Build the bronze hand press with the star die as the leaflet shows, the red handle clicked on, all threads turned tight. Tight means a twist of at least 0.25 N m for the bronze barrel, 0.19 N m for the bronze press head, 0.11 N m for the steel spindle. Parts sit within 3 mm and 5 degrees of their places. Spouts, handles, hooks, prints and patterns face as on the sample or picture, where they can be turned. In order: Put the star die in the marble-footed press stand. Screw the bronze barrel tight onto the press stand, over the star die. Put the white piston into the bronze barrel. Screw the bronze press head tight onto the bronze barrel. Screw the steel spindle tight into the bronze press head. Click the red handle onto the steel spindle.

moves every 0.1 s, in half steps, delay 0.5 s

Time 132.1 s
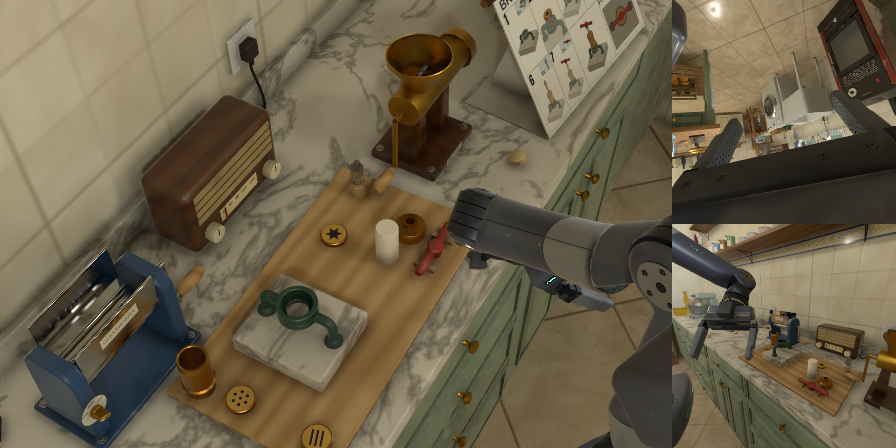C550 R580768444574566513483500599110e579682383

hold
B502496505
B506488519
B512476536
B518466550
B522460560
R500500503 B522459563
B521461560
B518467551
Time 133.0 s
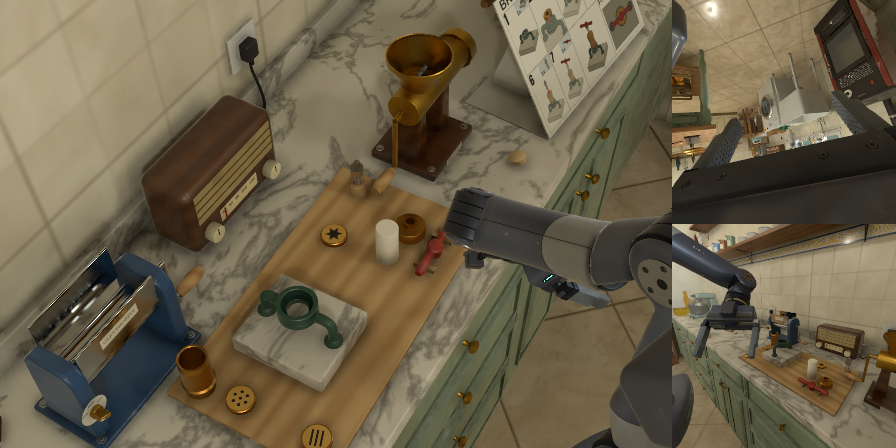C550 R579768447573566516480500598110e580682385

B513476538
B507487521
hold
hold
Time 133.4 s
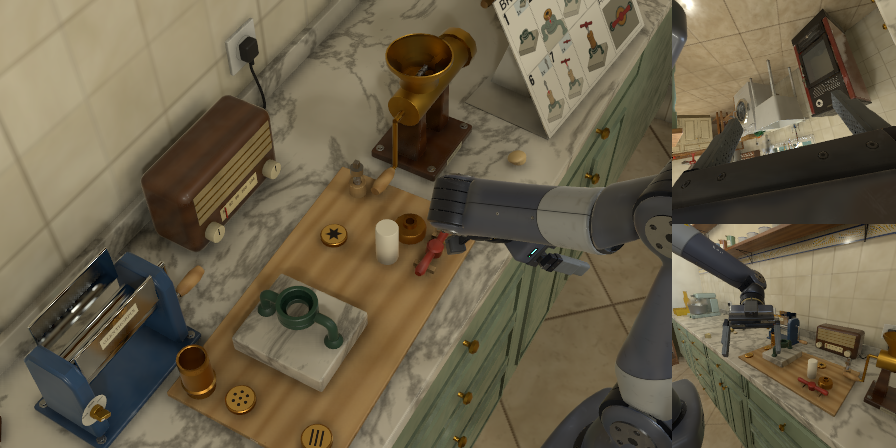C550 R571768461569566529462500593110e583682399

hold
hold
hold
R487502509501500502500
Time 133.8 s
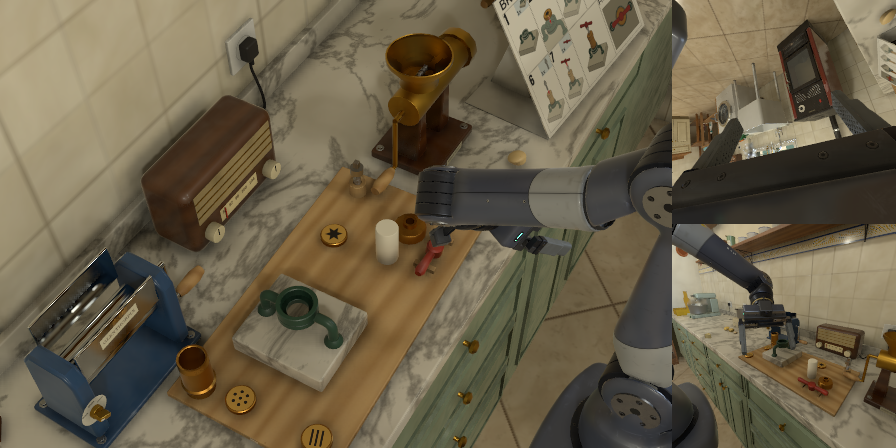C550 R566768468566566535453500588110e584682409

R469506519501502509460
R444516531501502526460
R422522541502500545460
R408526546499500566467
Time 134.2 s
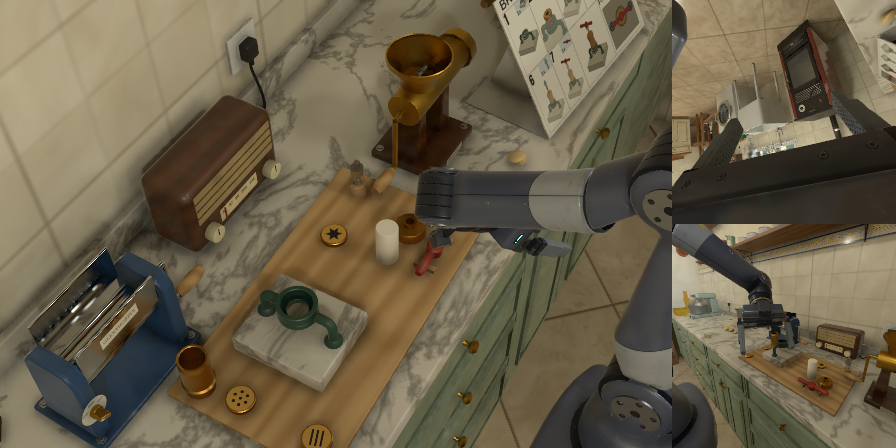C550 R566768468566566535454500589110e584682409

R402528548498500582500
R399526547496500585500
R396522547494502584500
R389524554493506575500
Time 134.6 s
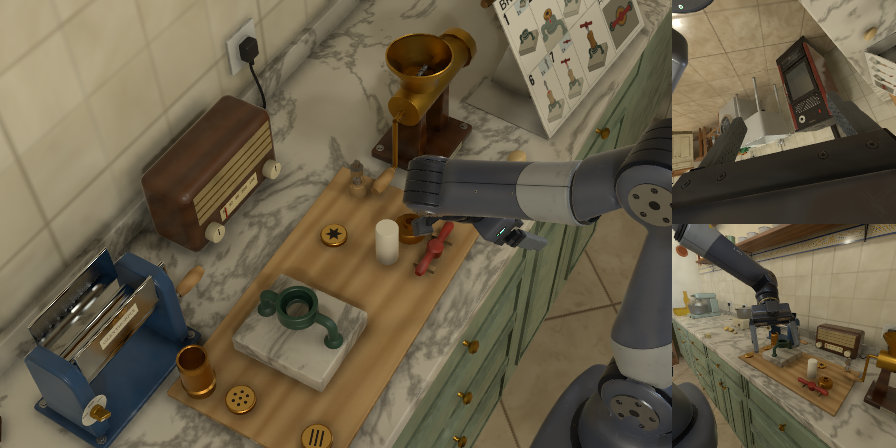C550 R556770473557574535455493589095e581683411

R385528559492512559500
R388538560488516532500
R394546558482518510500
R401556551474518491500
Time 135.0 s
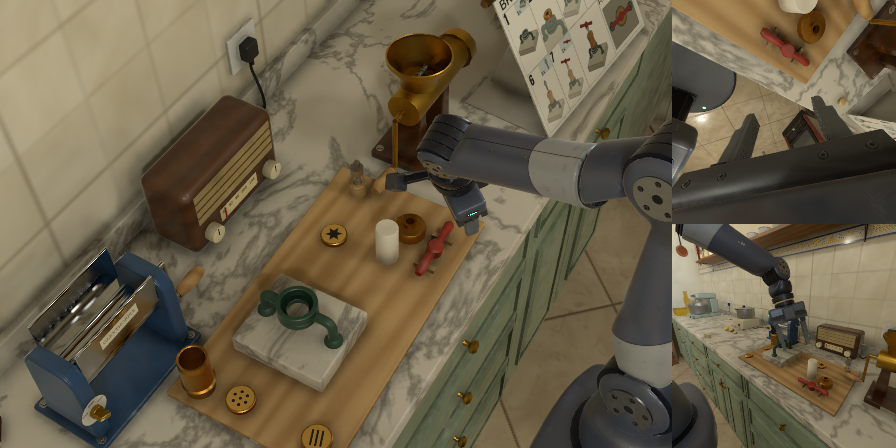C550 R532777484500595532468470590067e583682413

R411566547469518480500
R421578540470518477500
R435588532473518478500
R459582521483514485500
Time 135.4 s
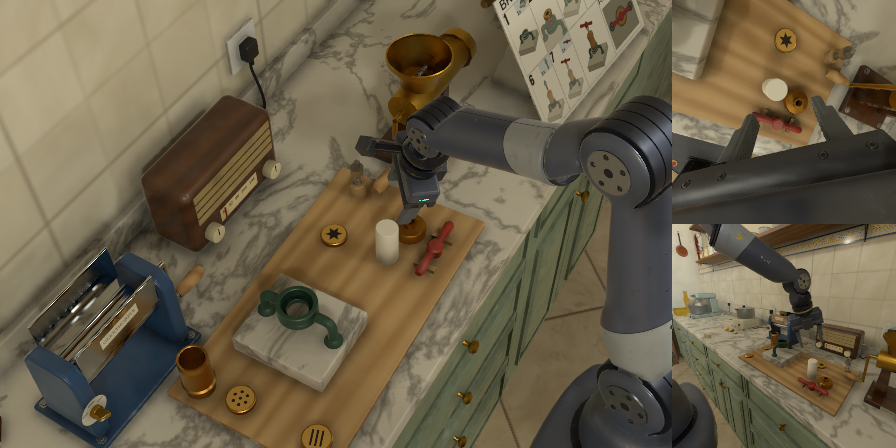C550 R510783496478594526485470594067e574686424

R477572513491510494500
R492550506497506499500
R497532502500504500500
R500512500
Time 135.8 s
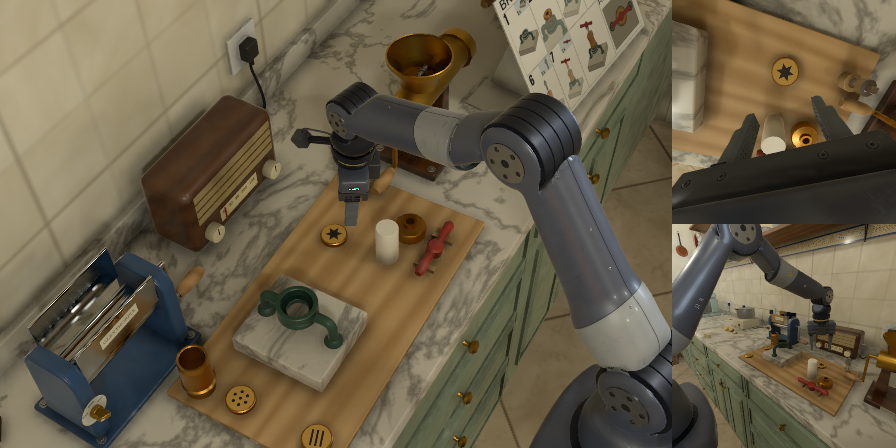C550 R491798506494600506497493600067e551703445

hold
R502498499
hold
hold
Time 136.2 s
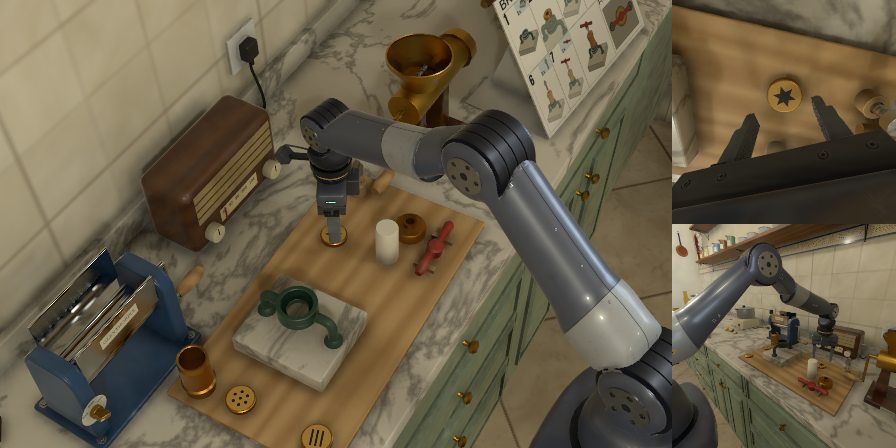C550 R486813509500600500504500600067e540719455

hold
R502496499
R503496498
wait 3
R497510502
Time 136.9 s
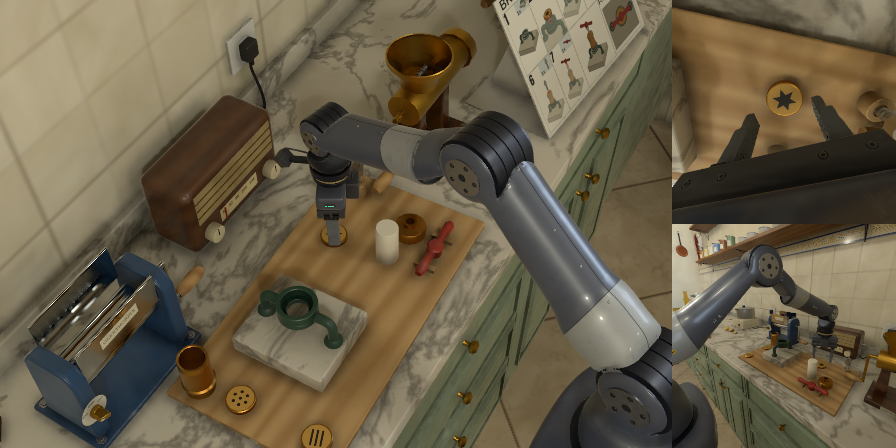C550 R486814508500600500504500600067e540720455

R493520505
R495528503
R498528501
R500522500
R502514499
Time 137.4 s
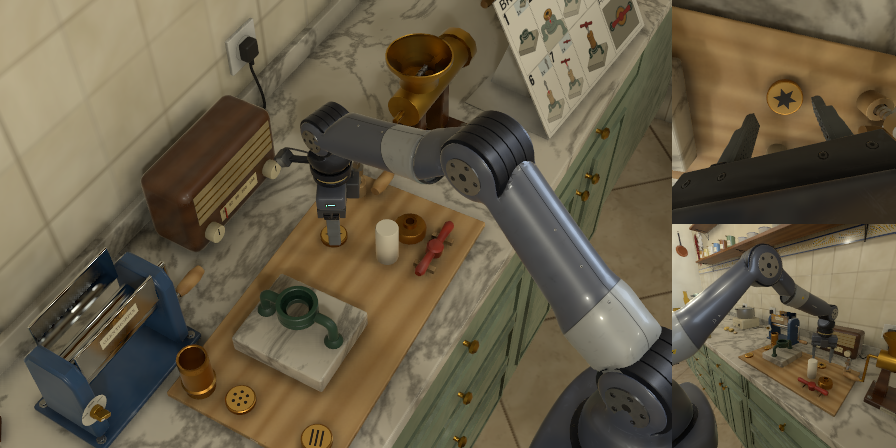C550 R486813508500600500504500600067e540719455

hold
R502502499
R502500499500500500460
R502498499500500500460
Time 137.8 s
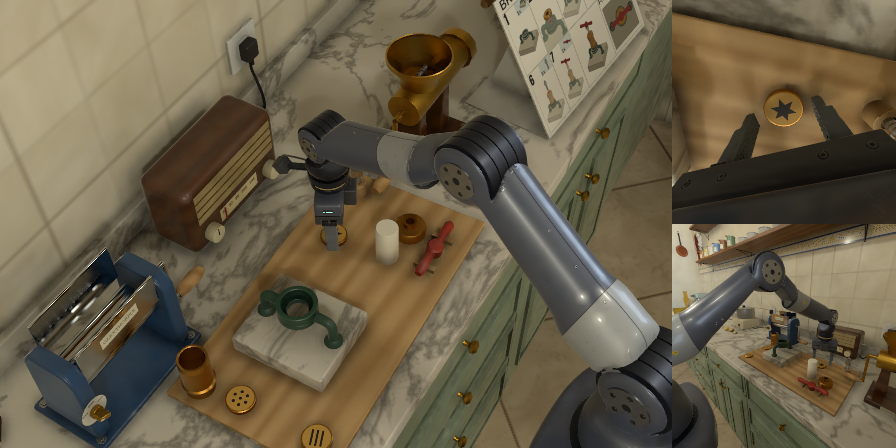C550 R485820509500600500504500600067e538723457

R502498499500500500460
R502498499500500500460
R502498499500500500490
R502498499500500500490
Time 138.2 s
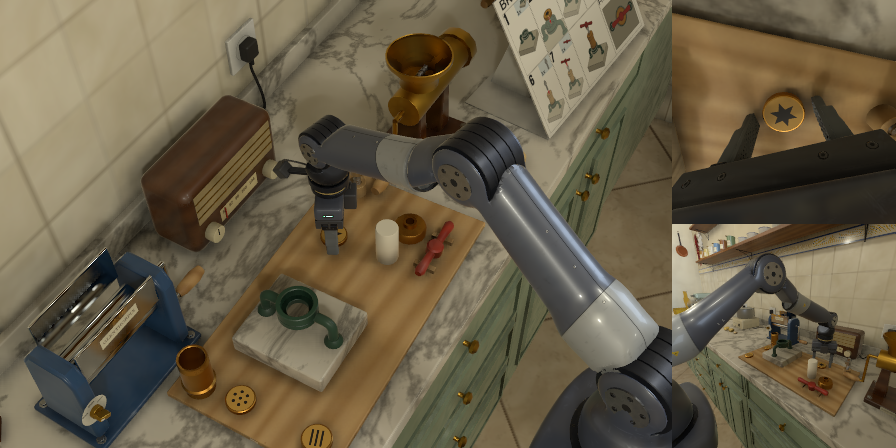C550 R485821509500600500504500600067e538724457

R503498501500500500490
hold
hold
hold
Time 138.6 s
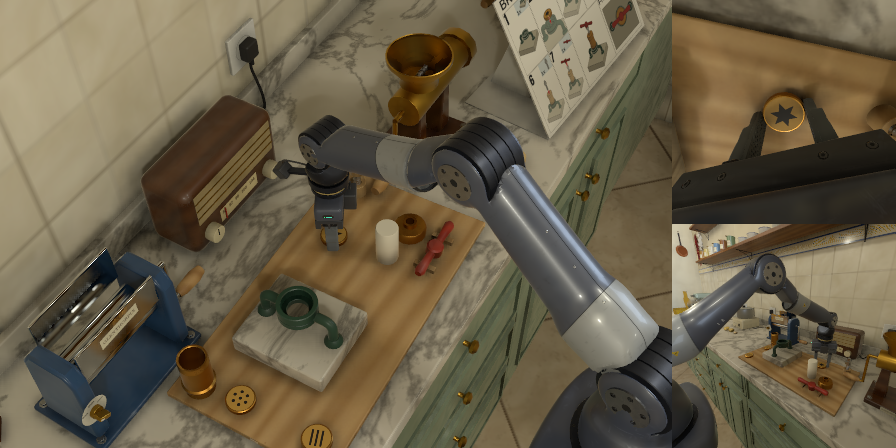C550 R485821509500600500504500600048e538724457

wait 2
R501488497500496500500
R499474491500492500500
R494454473501482502500
R490438454500472500500
R485428435500462500500
R480426421498452501500
R480426414498446501500
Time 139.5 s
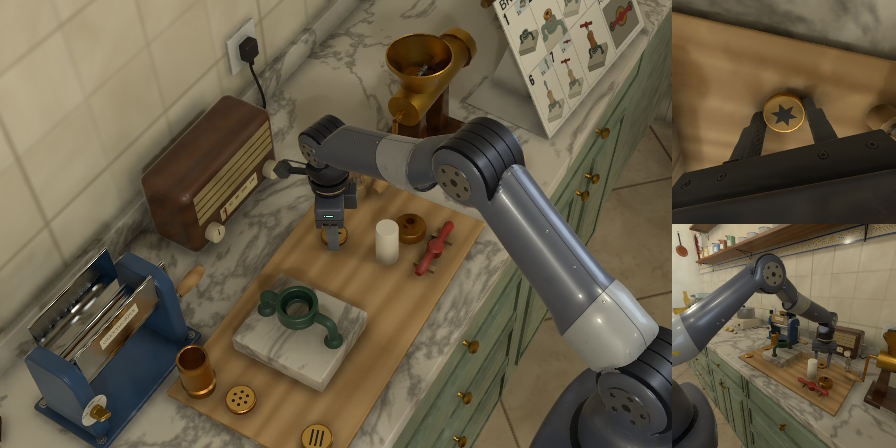C550 R485821509500600500503500600048e538724457

R480428414500446500500
R479430410500446500500
R478434408498446501500
R479440413498450501500
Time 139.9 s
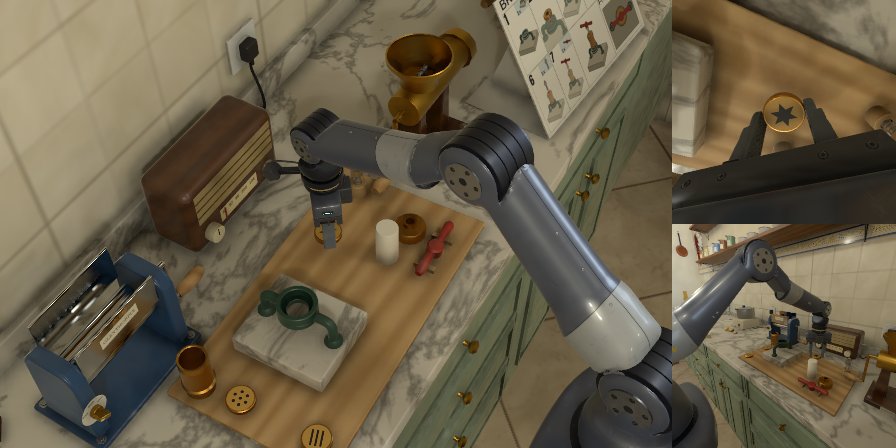C550 R483809500500600500483500598048e540715450

R481446419500456500500
R485460428500466500500
R488476443500476500500
R492490464498486501500
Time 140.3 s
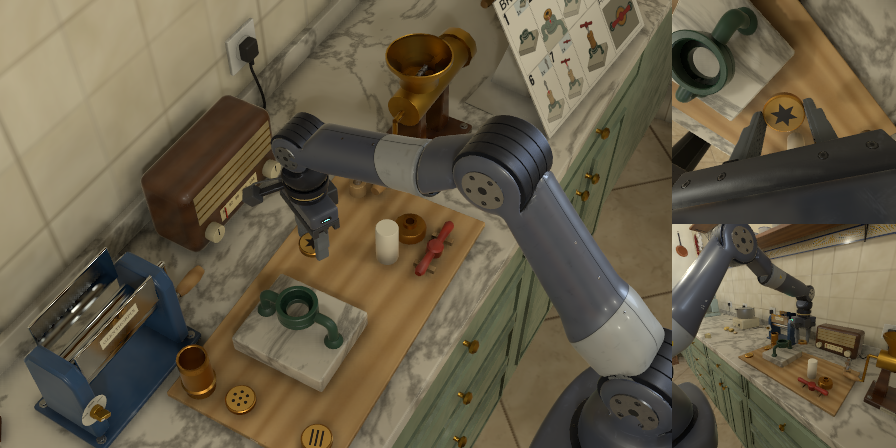C550 R477791478500600500440500580048e543703434

R496502481498492501500
R500504493
hold
R503498501500500500500
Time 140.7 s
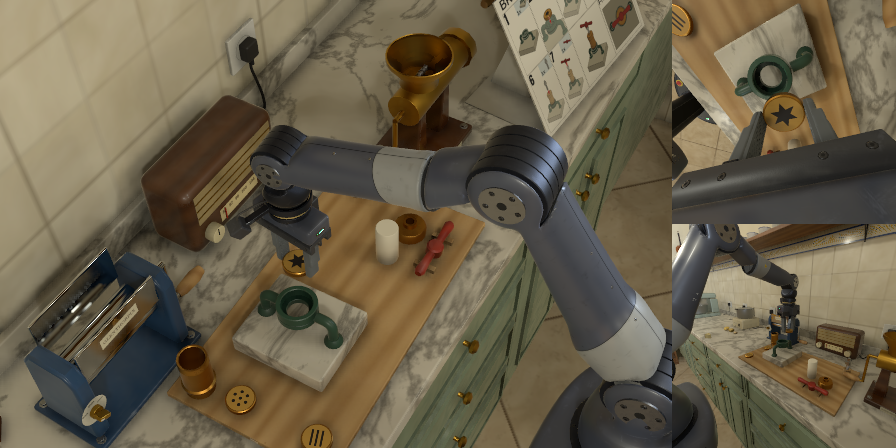C550 R473782461500600501419500559048e545698426

hold
hold
hold
R504510499
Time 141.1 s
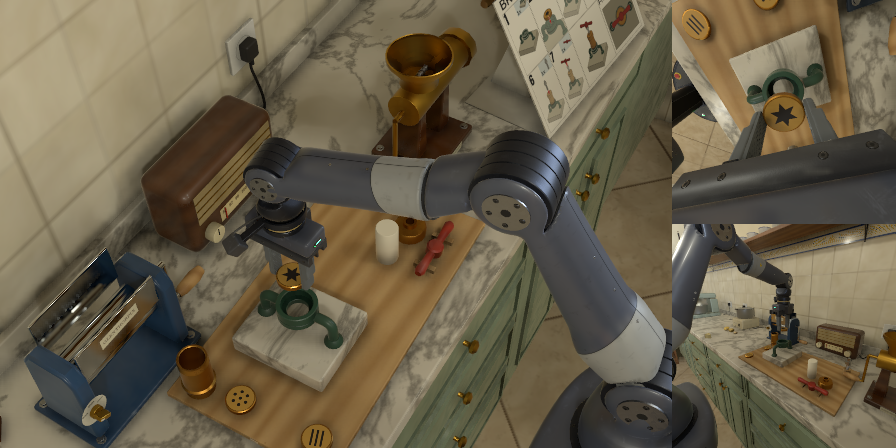C550 R472782457500600500416500554048e545698425

R504524499
R504542499
R503554501
R502550499
R502538499500500500500
R504524499
R504512499
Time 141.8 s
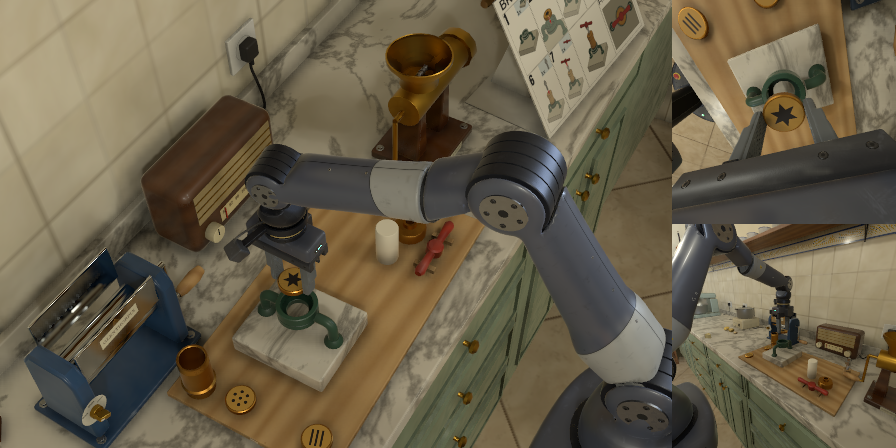C550 R472788457500600500416500554048e543699425

R503504501
hold
hold
hold
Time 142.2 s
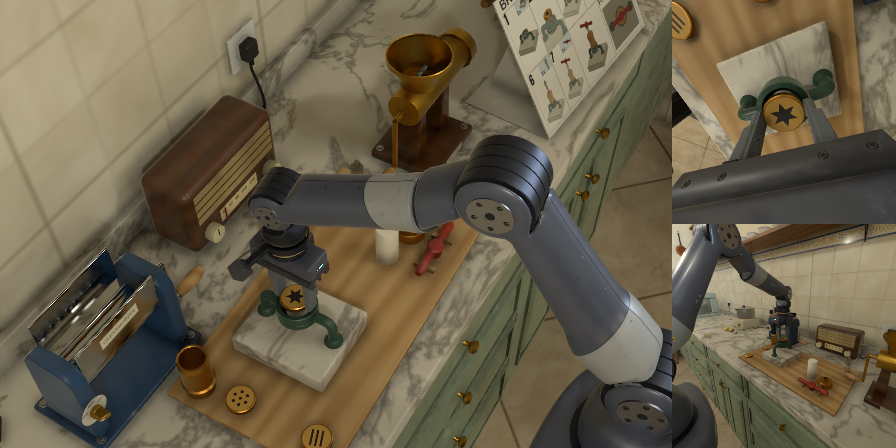C550 R472796457500600500416500554048e541701426

R503498501500500500512
hold
hold
hold
hold
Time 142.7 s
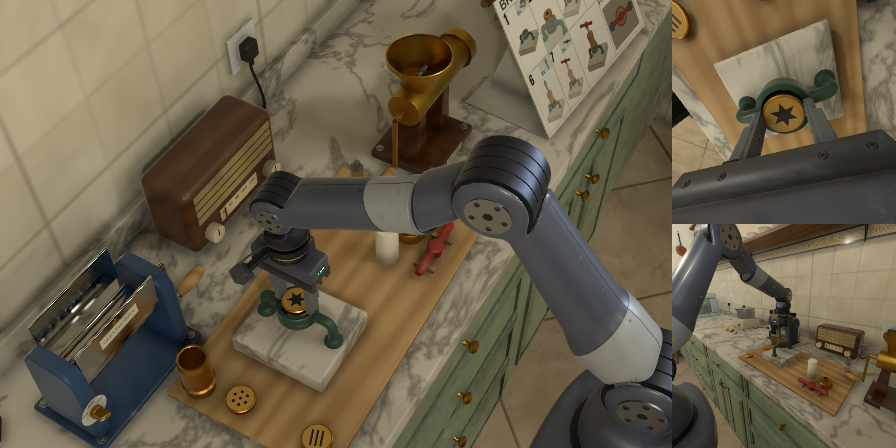C550 R472798457500600500416500554048e540702427

hold
R499490498500508500500
R491480494501516502508
R473476485503532508500
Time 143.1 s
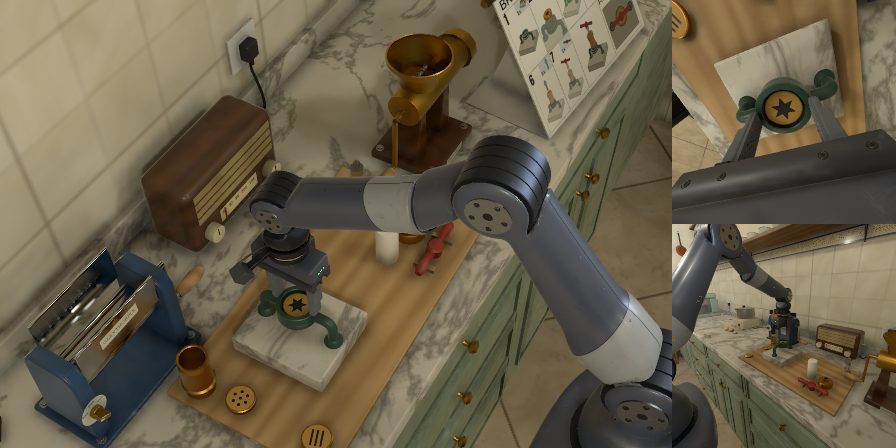C550 R472798457500600500416500554060e540702427

R453478474503548515500
R440482469502560521500
R435488469501568523500
R436494466496572519500
R437496465490572514500
R440500466487572502500
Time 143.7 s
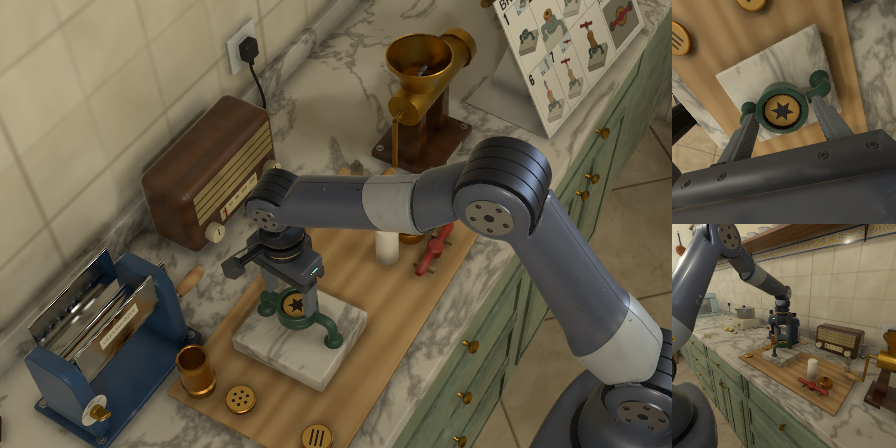C550 R469795456498600501424498565068e540702425

R444502464484574491500
R446506464486572483500
R450508466489566481500
R454514468491556484500
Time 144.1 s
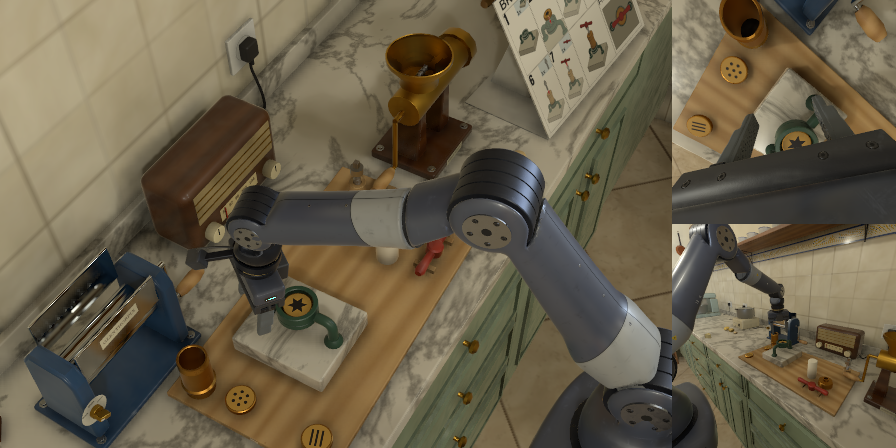C550 R454792448484599506466489593068e537702421

R463516474496542491500
R477514484498528494500
R488512493499518498500
R497506499
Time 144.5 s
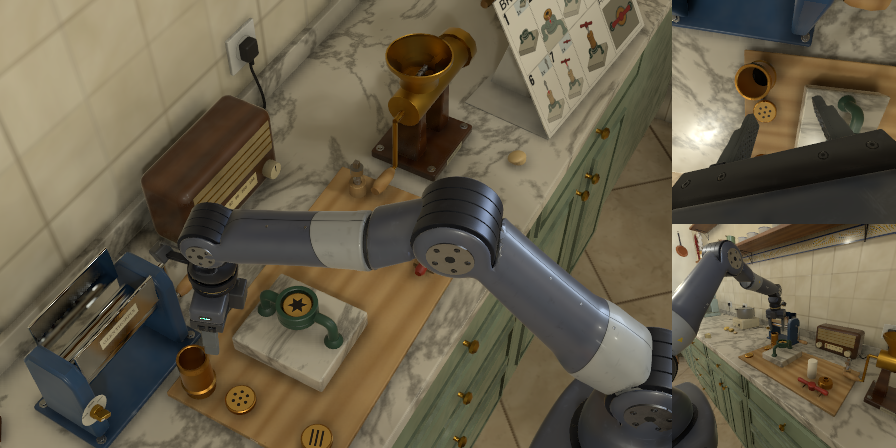C550 R441792441491600503519499598068e525713420

hold
R503498501
hold
hold
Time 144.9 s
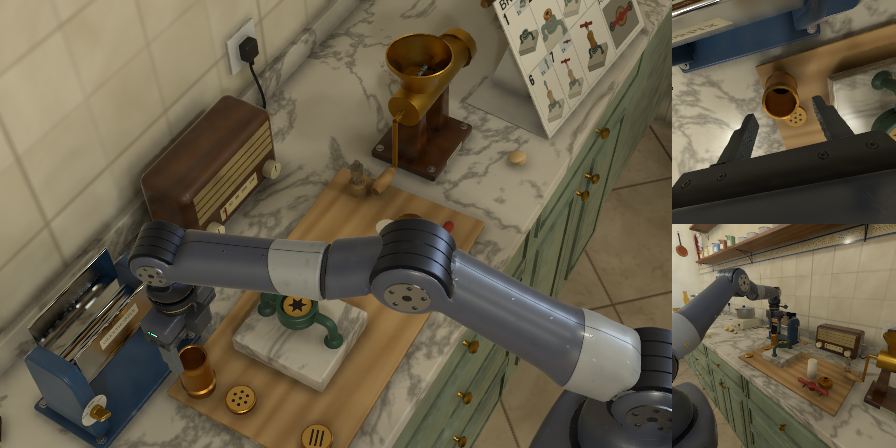C550 R432796435501600500552500585068e514730419

hold
hold
R504496502
hold
hold
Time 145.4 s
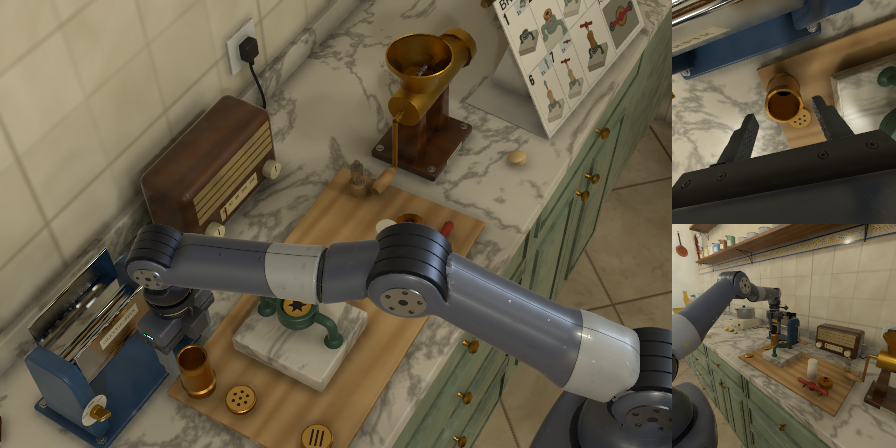C550 R432797435500600500554500584068e514730419

hold
R501516502
R501532502
R501544502
R503544501
R503534501
R503520501
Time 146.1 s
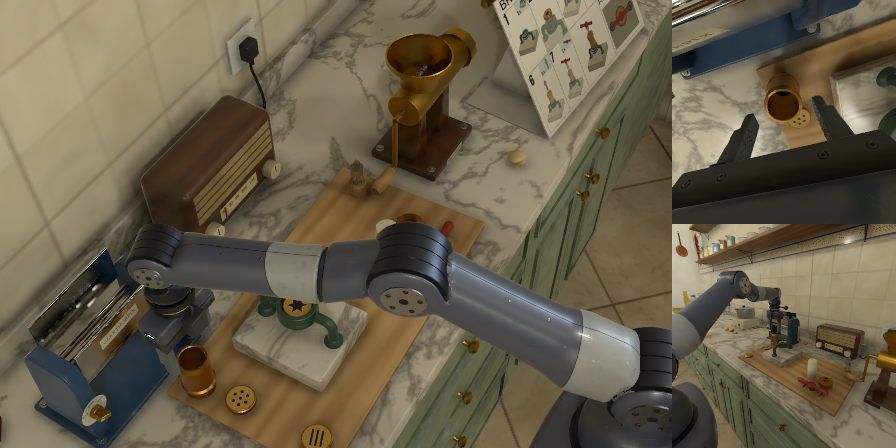C550 R432797435500600500554500584068e514730419

R504508499
R503502501
hold
R503498501500500500460
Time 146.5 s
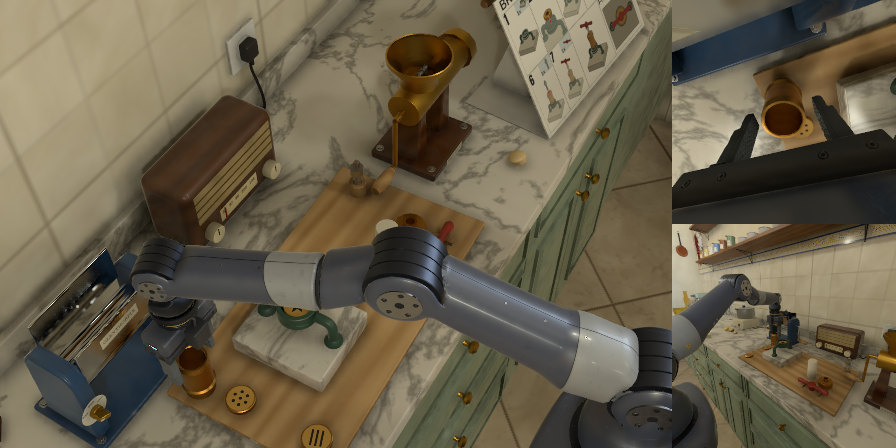C550 R432806435500600500554500584068e512732419

R503496501500500500460
R503496501501500502460
R503498501501500502460
R503498501500500500460
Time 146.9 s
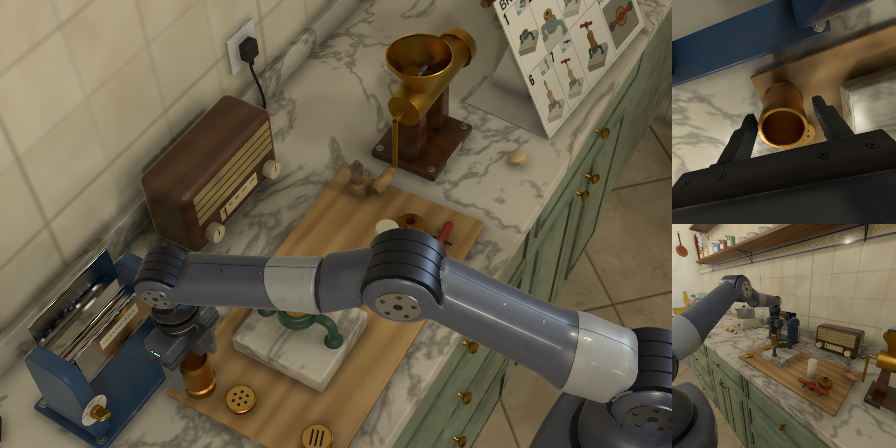C550 R432809435500600500554500584068e512733419

R503498501500500500490
R503498501500500500490
R503498501500500500490
hold
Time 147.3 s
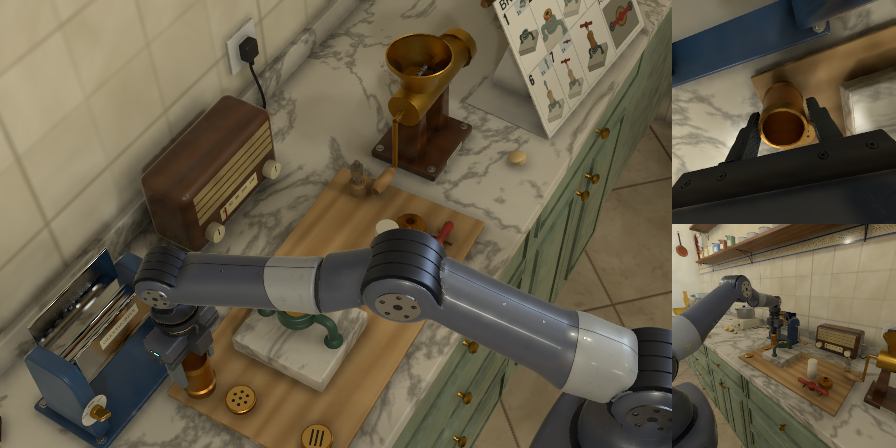C550 R431809435500600500554500584050e512733419

hold
hold
hold
R503484501
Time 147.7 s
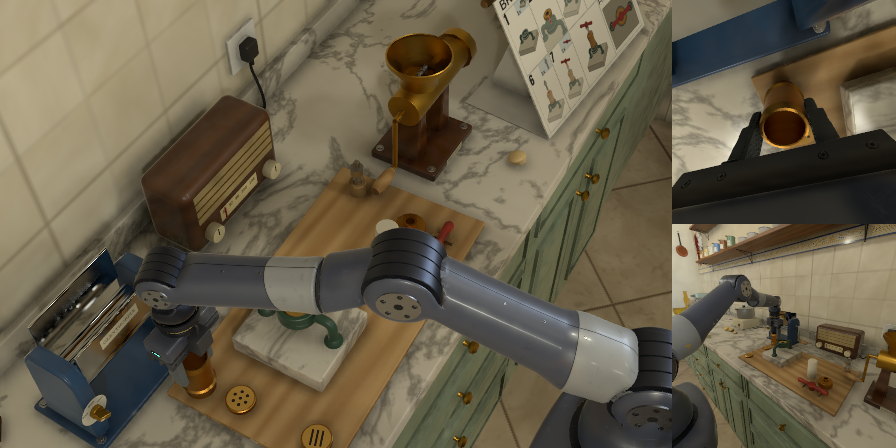C550 R431809435500600500554500584050e512733419

R503466501
R503436501
R503414501
R503418501500490500500
R503432501500478500500
R508438504498456501500
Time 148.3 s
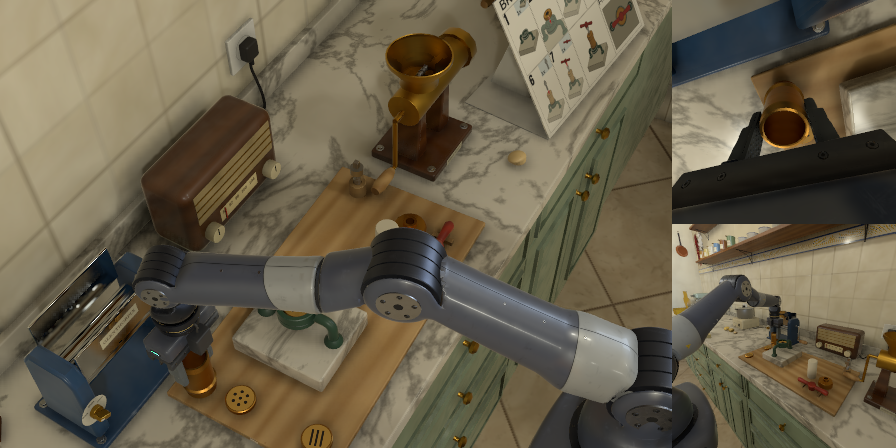C550 R432807435500600500554500584050e512733419

R513438508498434501500
R521444513498424501500
R529450514500422500500
R536458517500422500500
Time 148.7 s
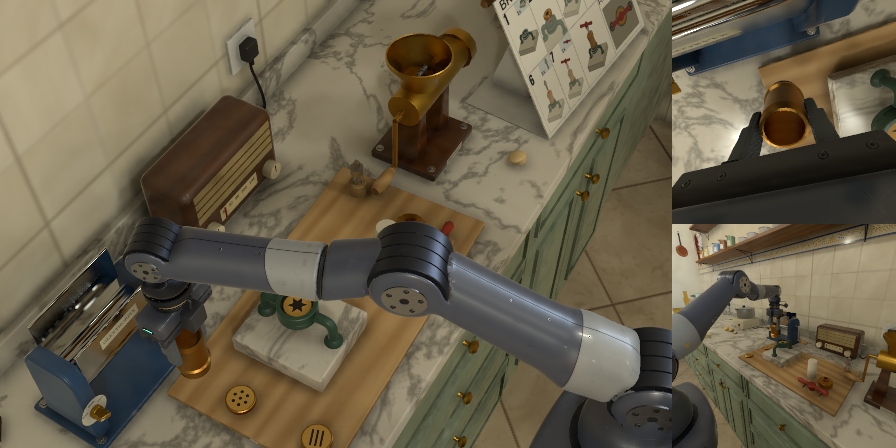C550 R432790435500600500547500588050e514729419

R538466520498422501500
R539474522498422501500
R542480522498422501500
R544486521500422500500
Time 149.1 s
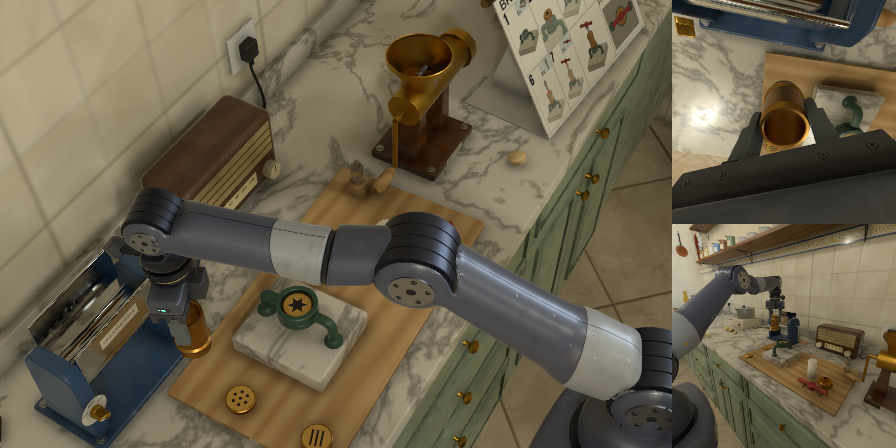C550 R435780437500600500502500600050e516726419

R544488521501422502500
R543492524498420501500
R543496524498420501500
R543500524500422500500
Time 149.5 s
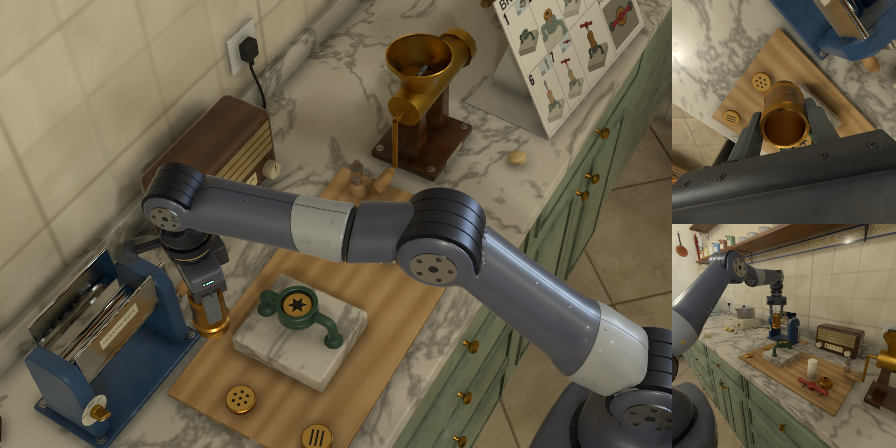C550 R444774442500600500439500579050e525714421

R545500523500422500500
R545502523498422501500
R547506523498422501500
R547512523498422501500
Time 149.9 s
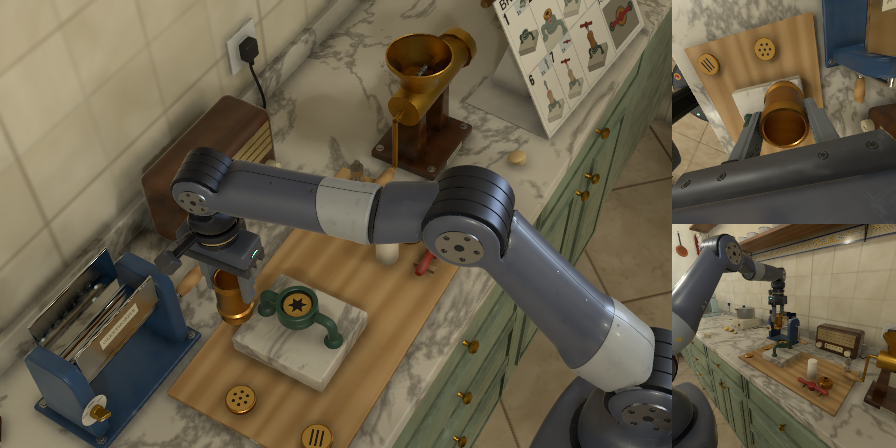C550 R452773446500600500408500538050e531708422

R545514523500424500500
R542518522501432502500
R536520517499444503500
R525516512498460501500
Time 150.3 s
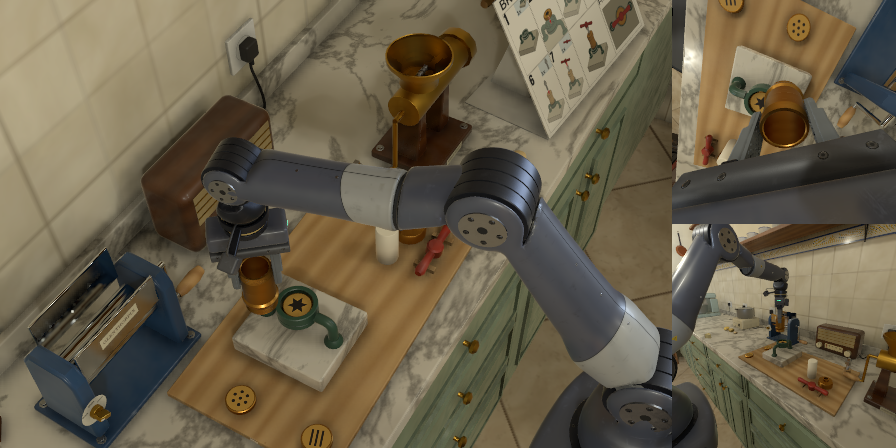C550 R461775451500600500402500479050e537703423

R513510505500476500500
hold
R503498501500498500500
hold
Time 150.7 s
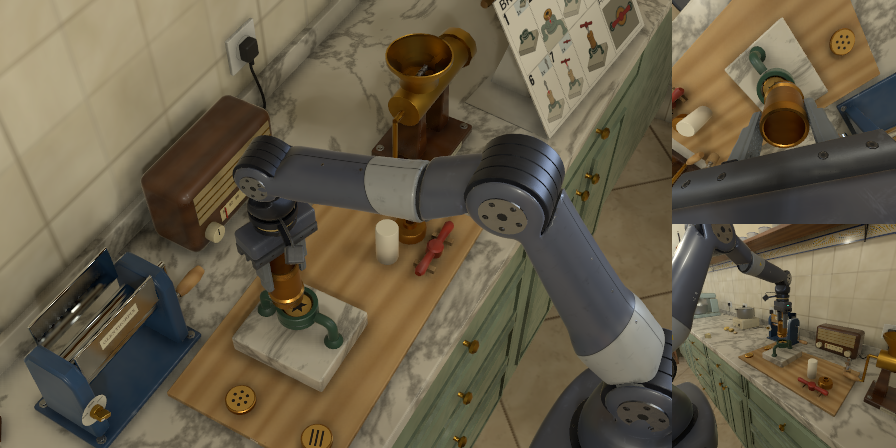C550 R470780456500600500427500432050e543699424

hold
R503500498
R503506498
R503508498
